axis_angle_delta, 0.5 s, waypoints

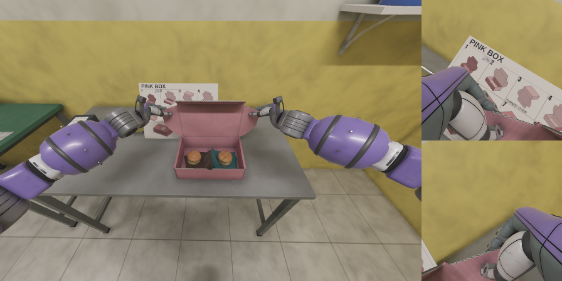R 654 -185 234, 56 64 -52, 75 -66 0, 6, tips 15 33 125, 21 53 125, 4 56 126, -13 68 121. L 661 187 233, 54 -67 -52, -78 -63 0, 9, tips 15 -30 124, 21 -53 127, 4 -55 126, -13 -66 122. Base. Head 0 45. Camera 138 0 580, 71 0 -71, 0 -100 0

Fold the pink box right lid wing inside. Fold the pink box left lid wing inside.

right position: 0.0 0.0 0.0; rotation: -0.05 0.38 -0.92 0.1; gripper: 0.0; thumb: 0.2 1.7 -0.5; index: -0.1 -0.5 -0.3; middle: 0.0 -0.5 -0.3; ring: 0.0 -0.1 0.0
left position: 0.0 0.0 0.0; gripper: 0.0; thumb: 0.1 -1.5 -0.5; index: -0.1 0.7 -0.4; middle: 0.1 0.4 -0.3; ring: 0.0 0.2 -0.1
base: 0.0 0.0 0.0
